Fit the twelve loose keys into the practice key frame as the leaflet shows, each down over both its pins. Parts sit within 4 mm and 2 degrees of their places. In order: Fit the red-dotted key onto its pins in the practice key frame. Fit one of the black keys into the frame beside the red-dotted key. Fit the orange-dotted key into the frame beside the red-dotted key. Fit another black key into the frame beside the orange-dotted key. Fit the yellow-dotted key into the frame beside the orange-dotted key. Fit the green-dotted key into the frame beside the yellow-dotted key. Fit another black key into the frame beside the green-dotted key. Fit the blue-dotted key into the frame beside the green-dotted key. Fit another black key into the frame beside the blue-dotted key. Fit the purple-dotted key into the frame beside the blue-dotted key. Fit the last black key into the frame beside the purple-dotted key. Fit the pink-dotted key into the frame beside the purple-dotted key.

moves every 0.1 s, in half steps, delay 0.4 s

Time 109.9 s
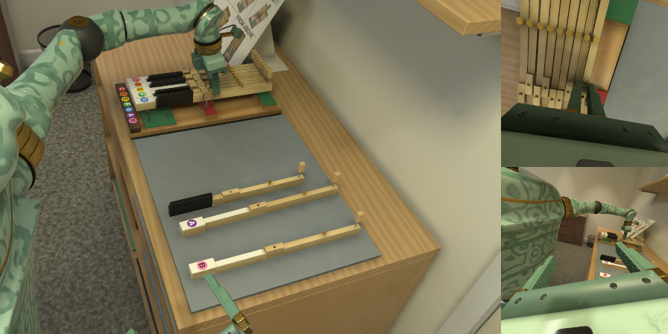C543 R487643333448507585577462550110e478683241 L493687516516599505538499408021e423632474

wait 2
L499472498
L503448492501500497506
L520444460503500492500
L535458428505498488500
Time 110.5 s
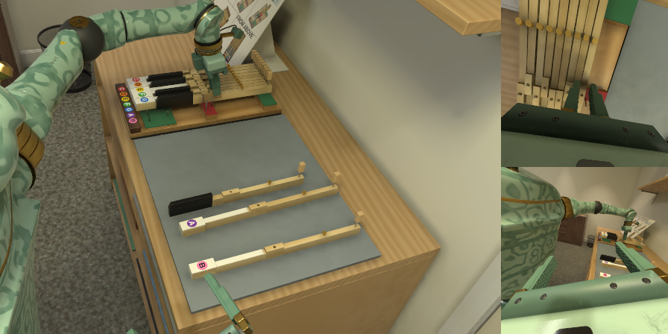C543 R487643333448507585577462550110e478683241 L493687516516599505538499408018e424632474

L547476408506498486500
L551490402505500484500
L551498397505500484500e495500503
L550498396505500484500e504494500
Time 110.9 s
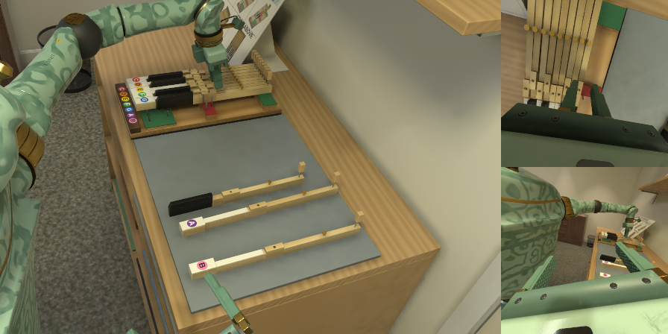C543 R487643333448507585577461550110e478683241 L495679513519598506538498408024e422631474

L552498395505500484500e515492499
L552500397505500484500e524492499
L552500397505498484500e531486495
L550498396505500484500
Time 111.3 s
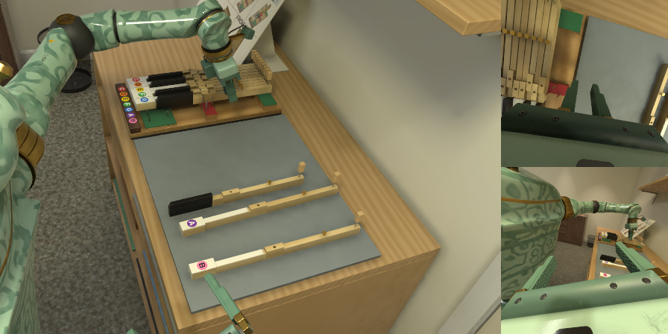C543 R487643333448507585577462550110e478682241 L506676491530595512539499408024e419631475

L550496396505500484500
L550498396505500484500
L550498396505500484500
L551496397505500484500e569474473
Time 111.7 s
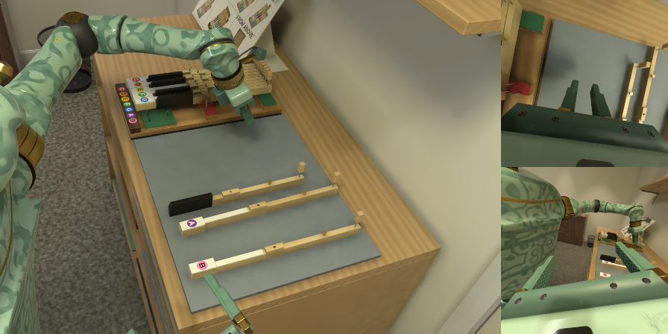C543 R487643333448507585577462550110e478683241 L517676469540590517540499408024e425628473

L549496398505500484500
L549496398505500484500
L547496399506500486500
L547496404506500486500
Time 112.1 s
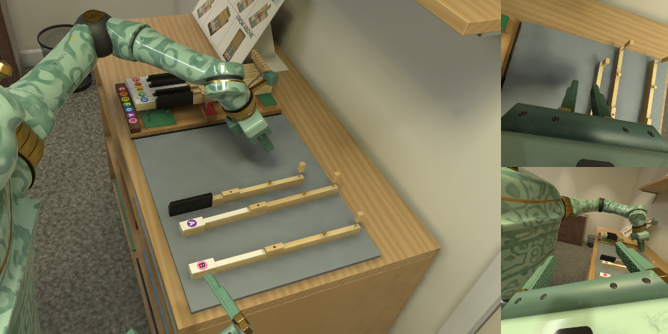C543 R487643333448507585577462550110e478683241 L526675451548585521540499409024e435626471

L538496420504500487500
L526498442503500489500
L513498469
hold
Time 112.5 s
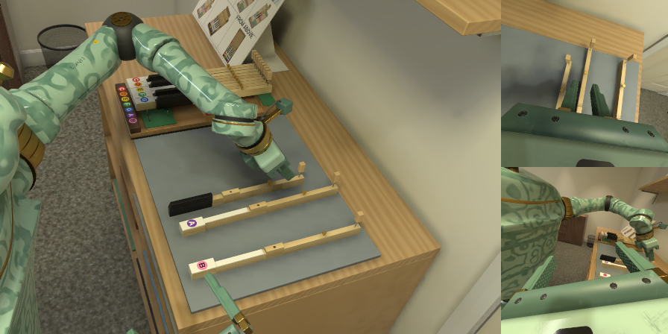C543 R487643333448507585577461550110e478683241 L536675430557579525541499409024e451621462

hold
hold
hold
B499500500
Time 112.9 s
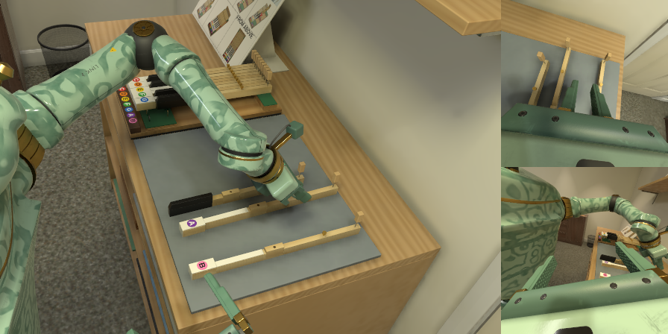C543 R487643333448507585577461550110e478683241 L543675417562574527541499409024e461620454

B492501500
B478503500
B463505500
B451508500
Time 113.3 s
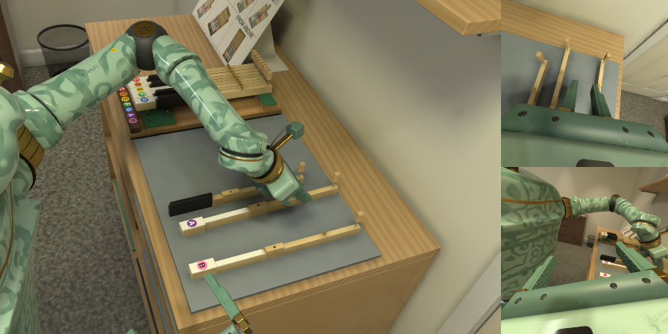C543 R487643333448507585577462550110e478683241 L543675417562574527541499409024e461620454

B444509500
B444508500
B448507501
B457506501
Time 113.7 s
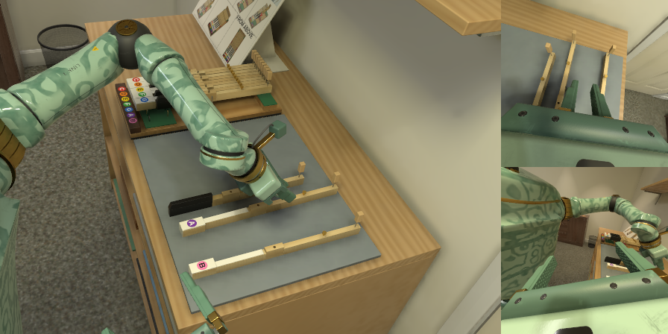C543 R473643333448507585577461550110e464683241 L529674417562574527541499409024e447620454

B470504500
B486502500
hold
hold
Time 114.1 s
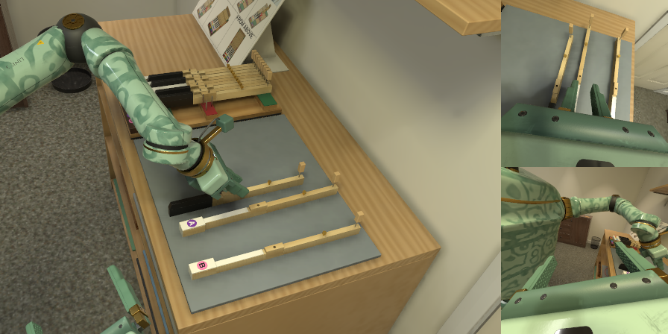C543 R453643334448507585577461550110e447683242 L509674418562573527541499409024e430620455

hold
hold
hold
hold
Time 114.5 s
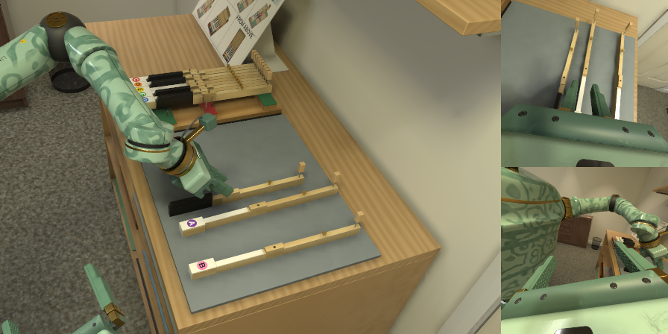C543 R448643334448507585577462550110e439683242 L504675418562574527541499409024e422620455

L520498508
L540498516
L564500523
L573504528
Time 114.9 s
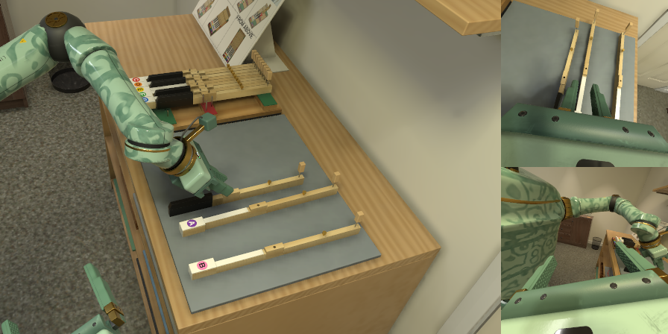C543 R448643334448507585577462551110e439683242 L504675418562574527541499409024e422620455

L561528523
L540552516
L518560509
L505548502
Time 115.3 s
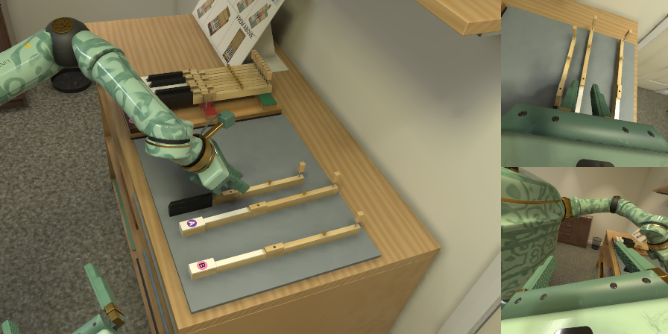C543 R448643334448507585577462551110e439683242 L515675422562574527541499409024e426623452

L499526498
hold
hold
L498498501501500502500
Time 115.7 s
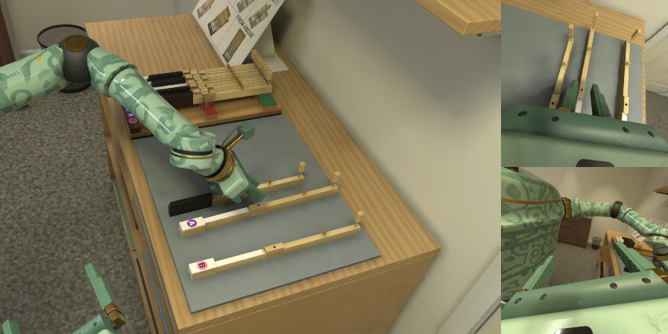C543 R448643334448507585577462551110e439683242 L521686424562574527542499409024e429629450

hold
hold
L497512499
L496524500499500498500
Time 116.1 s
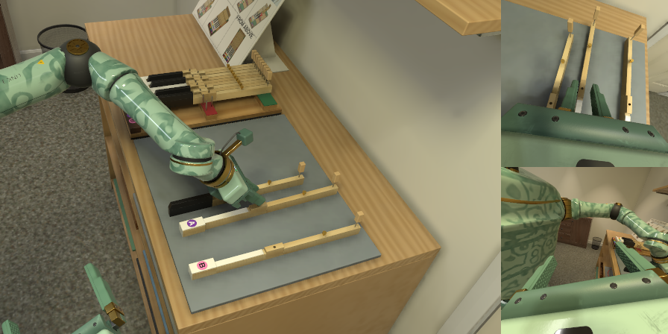C543 R448643334448507585577461551110e439683242 L521687424562574527541499409024e430630450

L496530500
L498526501e502508499
L499522498
L499516498
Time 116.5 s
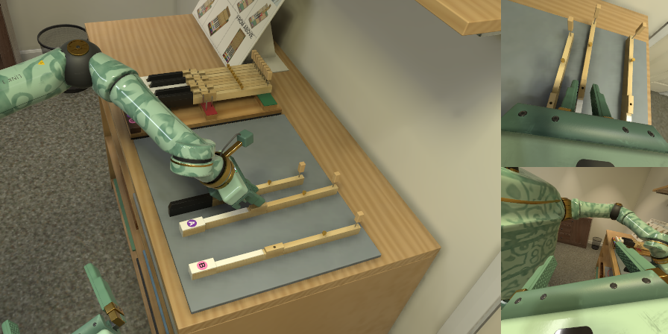C543 R448643334448507585577462551110e439683242 L521690424562574527541499409024e430631450

L498510501
hold
hold
L500498500500500500476
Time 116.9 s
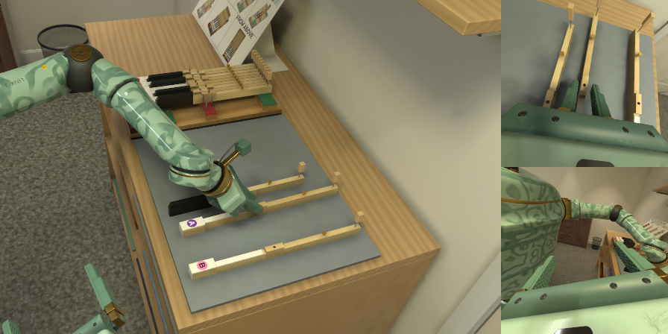C543 R448643334448507585577462551110e439683242 L521695424562574527541499409024e430633449

hold
L497498499
hold
hold
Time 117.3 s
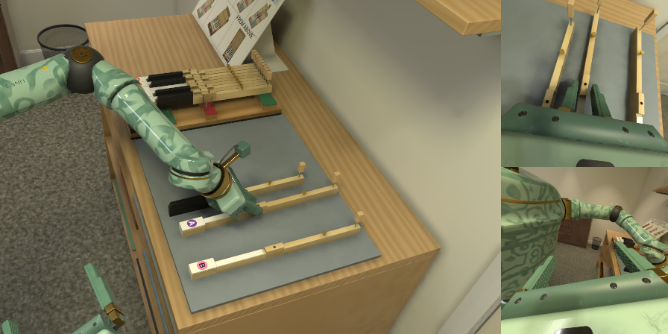C543 R448643334448507585577461551110e439683242 L521695424562574527541499409011e430634449

L500498500
hold
hold
hold
L498472501
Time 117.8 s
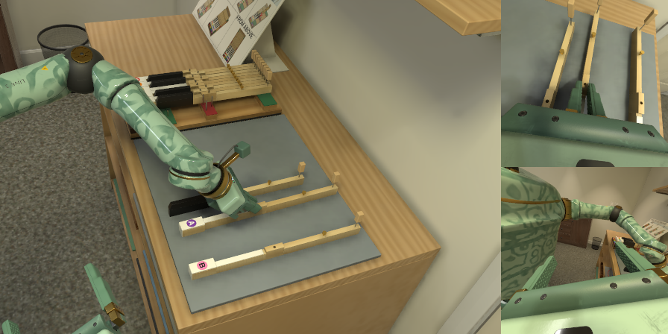C543 R448643334448507585577462551110e439683242 L521695424562574527541499409011e430634449

L498444501
L498414501
L496402506
L487408531
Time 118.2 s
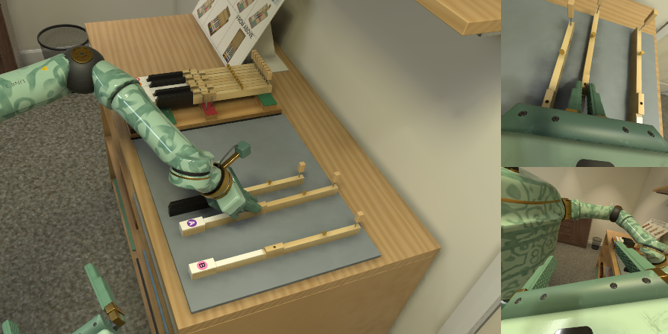C543 R448643334448507585577462551110e439683242 L521693424562574527541499409011e430633450

L473428561501500497500
L463456585e440482549
L457480596
L456496599502500499500
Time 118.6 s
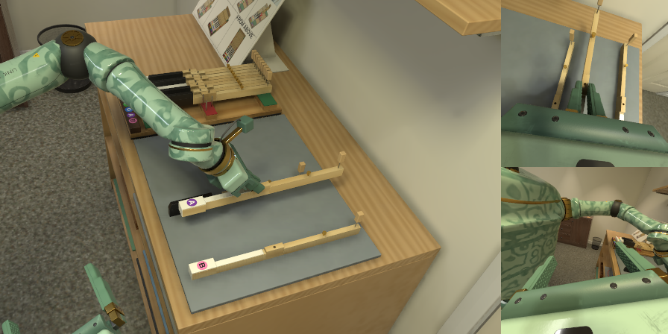C543 R448643334448507585577461551110e439683242 L520675427562574527541499409011e426624452

L456502599
L456502602502500499500
L456500602501502497500
L455500600
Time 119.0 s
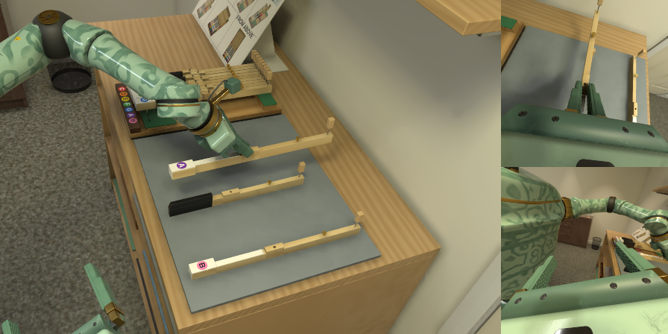C543 R448643334448507585577462551110e439683242 L512670446563573527541498409011e413624463

L455500600
L456500602
L456500602502500499500
L456500602501500497500
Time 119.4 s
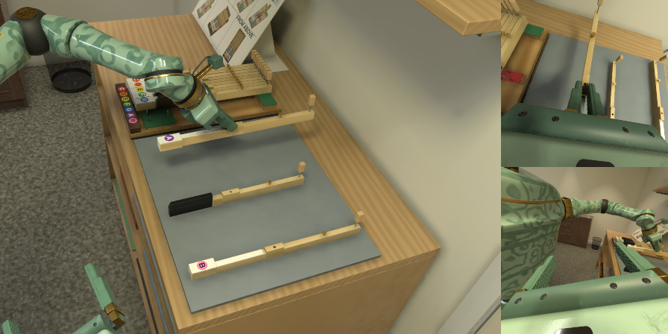C543 R448643334448507585577462551110e439683242 L503670467564572526539498408011e398628471

L456500599501500497500
L457504596
L459508591
L469520570
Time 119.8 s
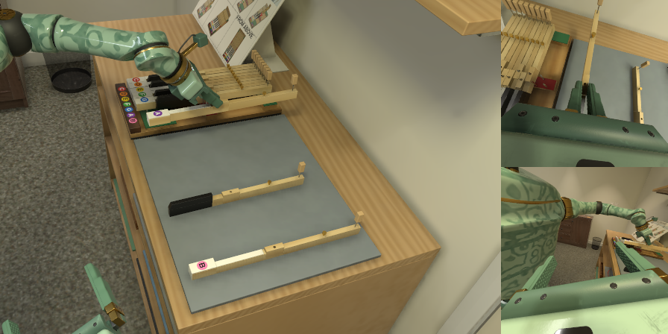C543 R448643334448507585577462551110e439683242 L495671485565572526539498408011e388632474

L480526544502500499500
L489518519
L496506505
hold
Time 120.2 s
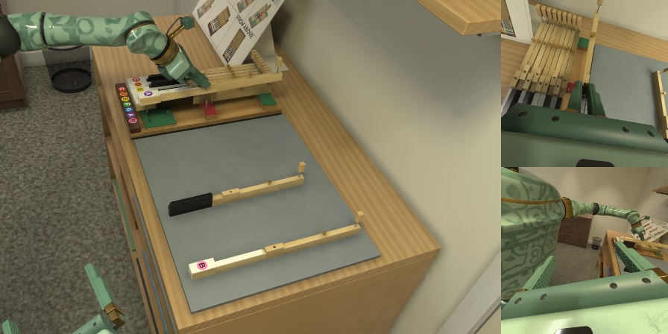C543 R448643334448507585577462551110e439683242 L486672505565571526539498408011e380635476

L499498498
hold
L496502502
L497506504501500497500
L496508506
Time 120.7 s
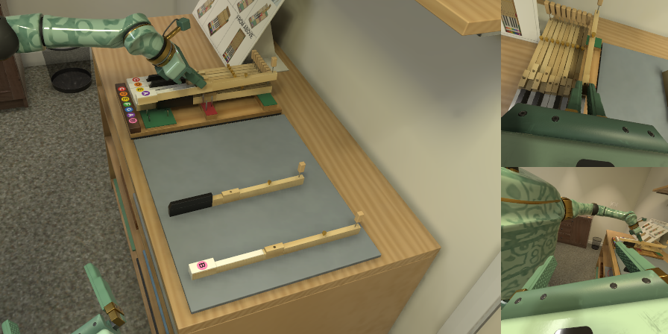C543 R448643334448507585577462551110e439683242 L485676509566571526539499408011e379636476

L496508505501498497500
L496504502
L497504499501500497500
L498506501
L498508501
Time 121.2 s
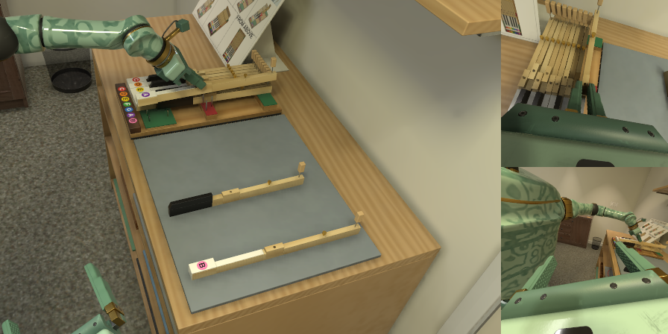C543 R448643334448507585577462551110e439683242 L484677509566570527539498408011e378637476

L500508500
L499508498499500503500
L499510498
L500510500499502503500
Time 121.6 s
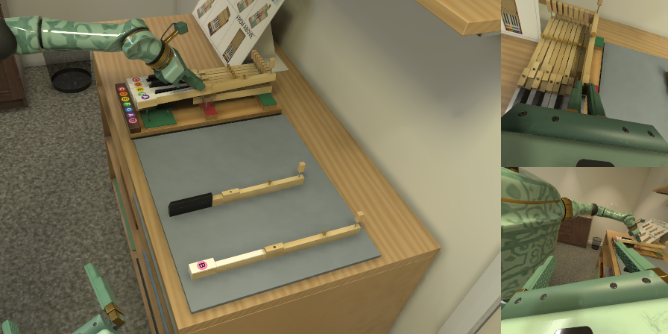C543 R448643334448507585577462551110e439683242 L484679510567569527539498408011e377637476

L500508500
L500508500498500501500
L499508498
L500508500e505494502
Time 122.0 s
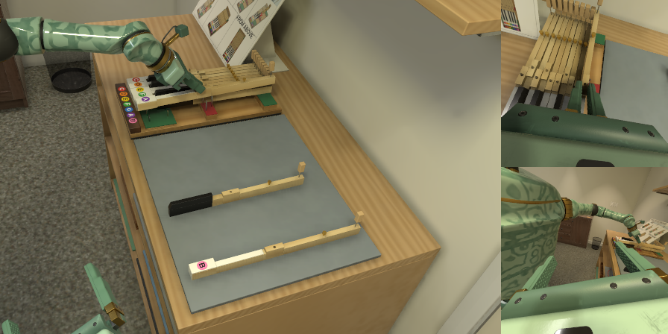C543 R448643334448507585577462551110e439683242 L484681510566570527539498408011e378637476

L499508498500502500500
L500508500
L497510499499500503500
L500508500
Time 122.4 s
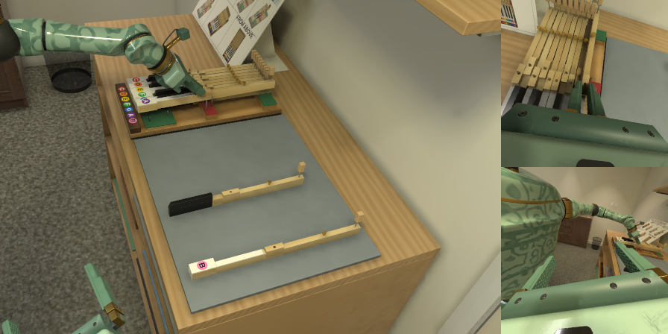C543 R448643334448507585577462551110e439683242 L484684510565571526539498408011e379637476

L499504498499500503500
hold
hold
L500498500500500500510
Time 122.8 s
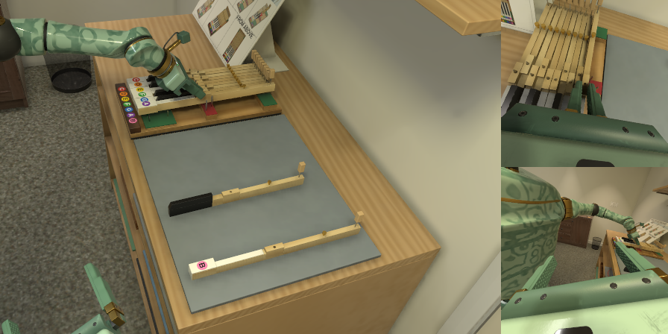C543 R448643334448507585577462551110e439683242 L484686510565572525538498408011e380637476

L500498500500500500507
hold
hold
hold
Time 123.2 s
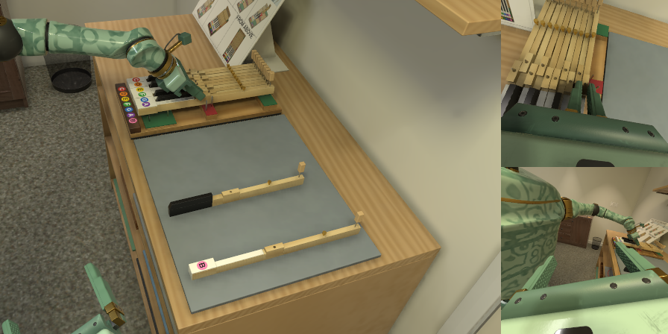C543 R448643334448507585577462551110e439683242 L484686510564573525538498408012e381637476

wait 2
L498476496
L501454488500500500506
L514454457
L527468425499500503500
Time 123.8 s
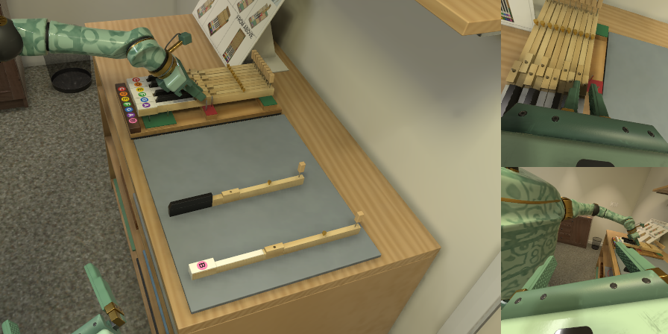C543 R448643334448507585577462551110e439683242 L484686510564573525538498408018e381637476

L533486407499498503500
L535498401
L534504399499500503500e535484493
L534504399497500504500e546482490
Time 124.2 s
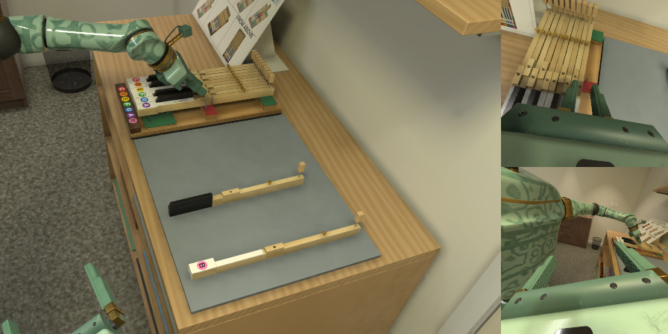C543 R447643334448507585577461551110e439683242 L486679504564573525538498408024e381635476

L534504399e552484487
L534506399499500503500e553484484
L534506399499500503500e560486481
L533506398e560482476
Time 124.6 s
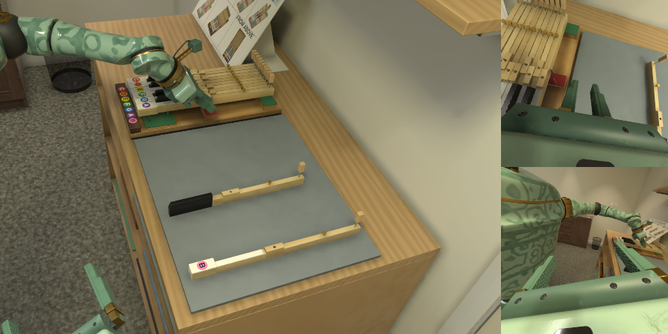C543 R448643334448507585577462551110e439683242 L492679486562574525539499408024e386633475

L534506399499500503500
L534502399498500501500
L531512403497498504500
L530518410
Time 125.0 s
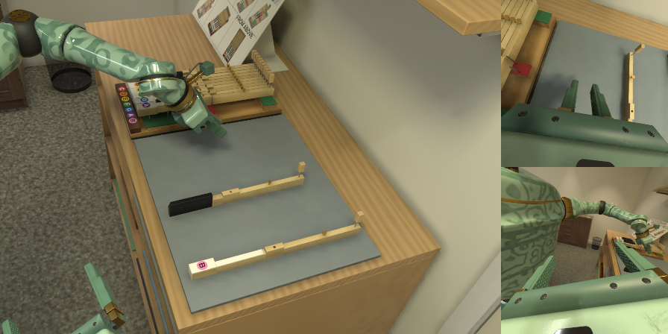C543 R448643334448507585577462551110e440683242 L500680463560576525540499408024e401629470

L522524433
L512528458
L504520482
hold
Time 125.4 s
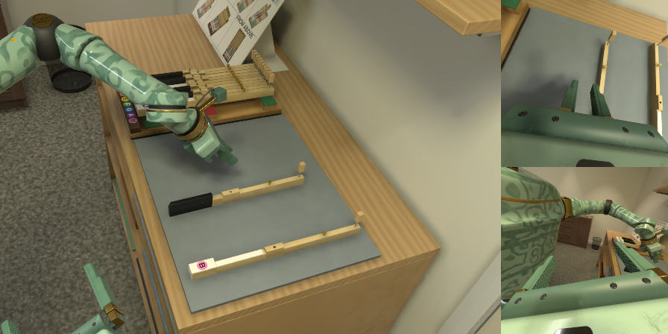C543 R448643334448507585577462551110e439683242 L507682442558577525541499409024e415627462

hold
hold
hold
hold
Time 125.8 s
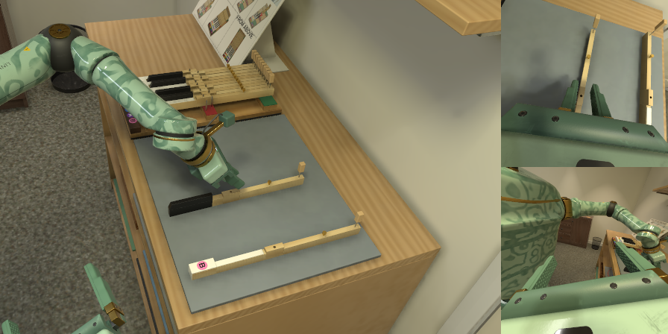C543 R448643334448507585577462551110e439683242 L510687434558577525541499409024e419629459

L499498503
hold
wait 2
L497512499
L497524499
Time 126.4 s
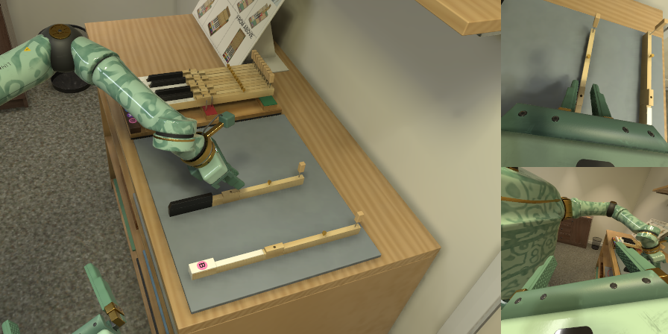C543 R448643334448507585577462551110e439683242 L510687435558577525541499409024e419629460

L500530500e507508496
L500528500
L499520498
L497516499
hold
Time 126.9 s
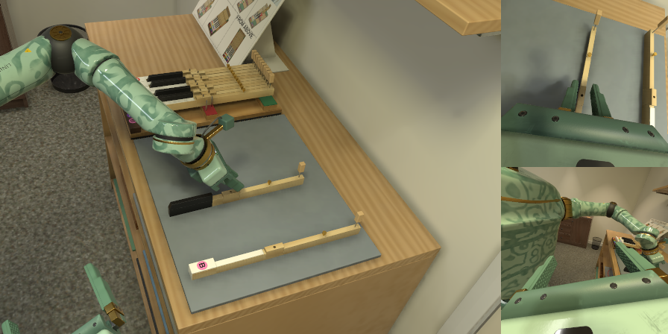C543 R448643334448507585577462551110e439683242 L510690435558577525541499409024e419630459

hold
hold
L499500498500502500476
hold
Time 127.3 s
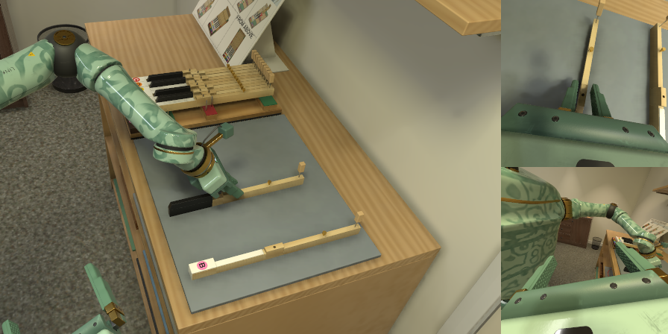C543 R448643334448507585577461551110e439683242 L510695435558577525541499409024e420632459

L498500501500500500500
hold
hold
hold
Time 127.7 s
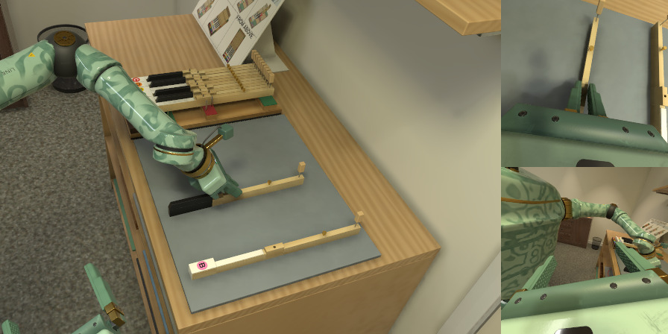C543 R448643334448507585577461551110e439683242 L510695435559577525540499408011e420632459

hold
L500476500
L500448500
L498418501
L496404506
L494408528502500499500
L488424556
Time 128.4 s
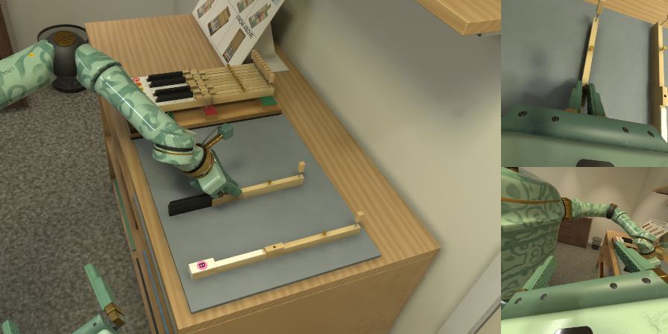C543 R448643334448507585577462551110e439683242 L510694435558577525540499408011e420631459

L484452582501500497500e450490530
L480476596e445504533
L479494603501500497500e447516532
L477496604e447514527
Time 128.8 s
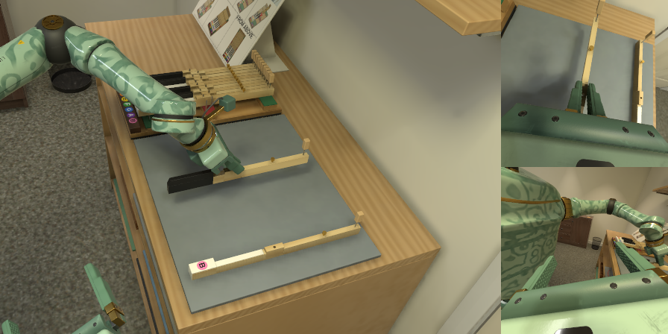C543 R448643334448507585577461551110e439683242 L509674438559577525540499408011e414623462

L475502605
L477500604501500497500
L476502602
L479500603
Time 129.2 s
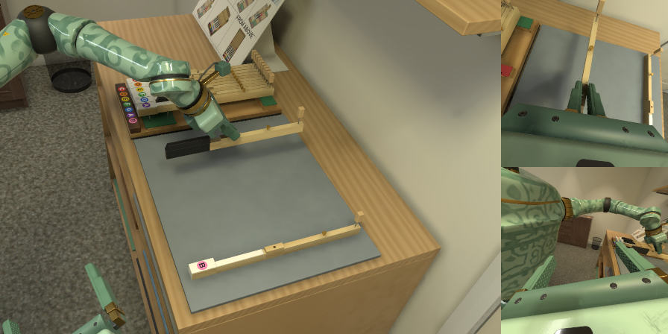C543 R448643334448507585577461551110e439683242 L505670459560576524539498408011e403625469

L477500604502500499500
L476500602504500498500
L479504599
L480510591501500497500
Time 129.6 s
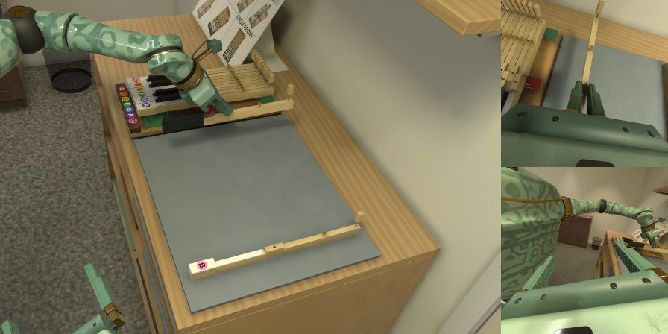C543 R448643334448507585577462551110e439683242 L501670477561576524539498408011e396628472

L484520569
L489524544
L494518519
hold
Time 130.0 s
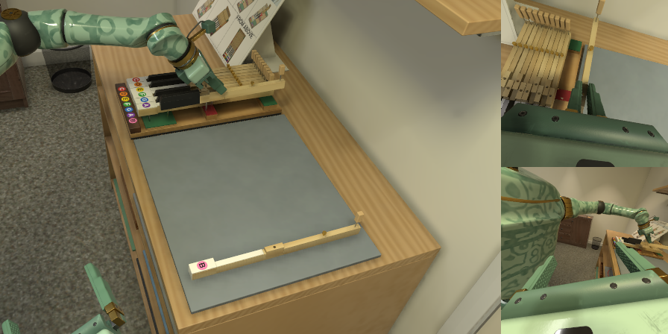C543 R448643334448507585577462551110e439683242 L497671499561575525539499408011e392631473

hold
hold
hold
hold
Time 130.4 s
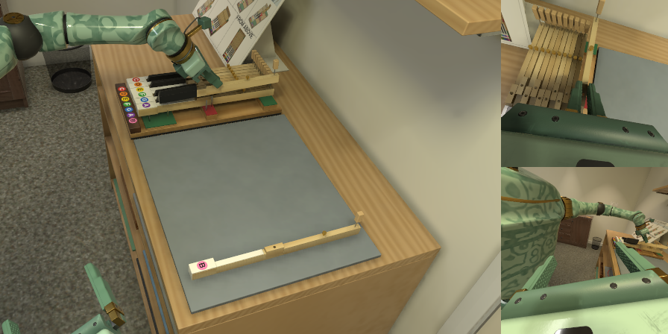C543 R448643334448507585577462551110e439683242 L495676509562574524538498408011e392633473

L501498497
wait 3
L498500501
L496504502502500499500
L496506505501500497500
